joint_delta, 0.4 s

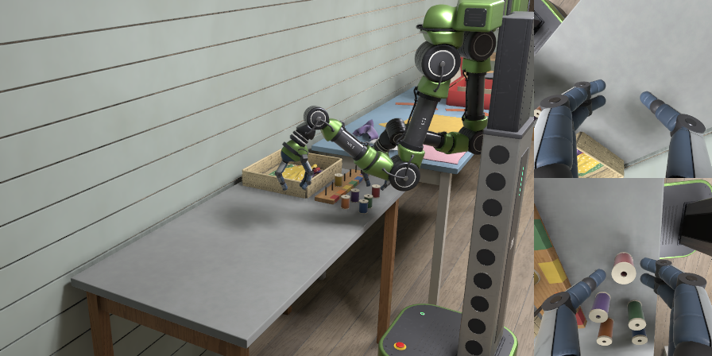R joints -49 -13 120 -29 -80 -133, 342 -3 53, 0 0 -100, -100 0 0, 45, tips 0 -32 146, 12 31 147, -12 31 147. L joints 31 7 123 -11 -90 -167, 447 465 183, 0 1 -100, 67 74 1, 45, tips 0 32 145, 12 -31 147, -12 -30 147. Torso joints 645. Base. Camera -466 2096 897, 50 -80 -35, -85 -53 -1

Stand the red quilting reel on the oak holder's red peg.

R500494477497526515501t500500500i500500500m500500500 L500500500500500500501t500501500i500500500m500500500 B500500500
